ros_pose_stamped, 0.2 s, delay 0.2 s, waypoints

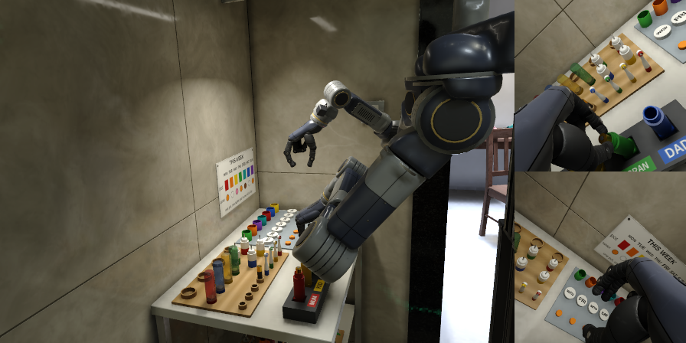R 444 -261 303, 0 0 -100, 100 -1 0, 39, tips 15 20 124, 24 73 125, 6 74 126, -10 41 66, -21 39 60. L 372 -72 118, 1 -1 -100, -100 1 -1, 3, tips 16 -34 124, 16 -59 125, 6 -45 63, -10 -42 56, -22 -41 51. Base. Camera 154 843 545, 36 -90 -23, -93 -36 -6
right_pose: {position: {x: 0.4435, y: -0.2610, z: 0.3033}, orientation: {x: -0.709, y: -0.705, z: -0.002, w: 0.000}}
right_gripper: {position: 0.0385}
right_thumb: {thumb_x: 0.0148, thumb_y: 0.0200, thumb_z: 0.1244}
right_index: {index_x: 0.0240, index_y: 0.0731, index_z: 0.1252}
right_middle: {middle_x: 0.0060, middle_y: 0.0739, middle_z: 0.1259}
right_ring: {ring_x: -0.0097, ring_y: 0.0406, ring_z: 0.0659}
right_little: {little_x: -0.0215, little_y: 0.0394, little_z: 0.0595}
left_pose: {position: {x: 0.3725, y: -0.0721, z: 0.1176}, orientation: {x: -0.703, y: 0.711, z: -0.007, w: 0.001}}
left_gripper: {position: 0.0026}
left_thumb: {thumb_x: 0.0155, thumb_y: -0.0343, thumb_z: 0.1239}
left_index: {index_x: 0.0162, index_y: -0.0587, index_z: 0.1254}
left_middle: {middle_x: 0.0063, middle_y: -0.0451, middle_z: 0.0625}
left_ring: {ring_x: -0.0099, ring_y: -0.0421, ring_z: 0.0563}
left_little: {little_x: -0.0220, little_y: -0.0414, little_z: 0.0511}
base: {forward: 0.0000, left: 0.0000, turn_left: 0.000}

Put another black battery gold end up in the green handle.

right_pose: {position: {x: 0.4437, y: -0.2610, z: 0.3033}, orientation: {x: -0.709, y: -0.705, z: -0.002, w: 0.000}}
right_thumb: {thumb_x: 0.0149, thumb_y: 0.0201, thumb_z: 0.1244}
right_index: {index_x: 0.0239, index_y: 0.0725, index_z: 0.1252}
right_middle: {middle_x: 0.0060, middle_y: 0.0739, middle_z: 0.1258}
right_ring: {ring_x: -0.0097, ring_y: 0.0402, ring_z: 0.0654}
right_little: {little_x: -0.0213, little_y: 0.0394, little_z: 0.0596}
left_pose: {position: {x: 0.3751, y: -0.0713, z: 0.1327}, orientation: {x: -0.703, y: 0.711, z: -0.002, w: -0.001}}
left_gripper: {position: 0.0103}
left_thumb: {thumb_x: 0.0150, thumb_y: -0.0281, thumb_z: 0.1241}
left_index: {index_x: 0.0151, index_y: -0.0656, index_z: 0.1256}
left_middle: {middle_x: 0.0063, middle_y: -0.0446, middle_z: 0.0627}
left_ring: {ring_x: -0.0100, ring_y: -0.0414, ring_z: 0.0568}
left_little: {little_x: -0.0215, little_y: -0.0411, little_z: 0.0520}
base: {forward: -0.0002, left: 0.0002, turn_left: 0.000}
